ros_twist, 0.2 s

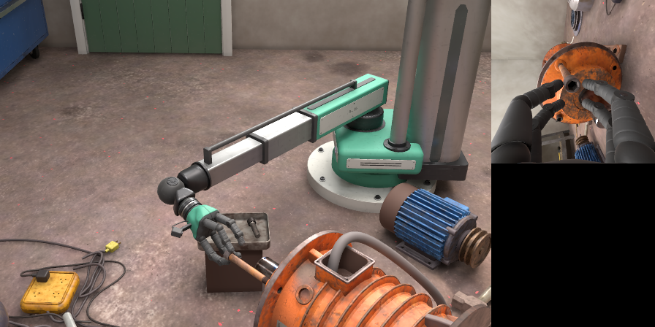R 454 808 281, -71 66 -25, 22 -13 -97, 28, tips 18 -22 146, 18 22 146, -18 22 147, -18 -22 146. Camera 349 1907 1184, 6 -86 -51, -100 -6 -1

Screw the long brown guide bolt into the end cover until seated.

twist: {linear: {x: 0.020, y: 0.005, z: -0.032}, angular: {x: 1.38, y: -1.50, z: 0.57}}
gripper: {position: 0.029}
thumb: {thumb_x: 0.000, thumb_y: 0.000, thumb_z: 0.000}
index: {index_x: 0.000, index_y: 0.000, index_z: 0.000}
middle: {middle_x: 0.000, middle_y: 0.000, middle_z: 0.000}
ring: {ring_x: 0.000, ring_y: 0.000, ring_z: 0.000}
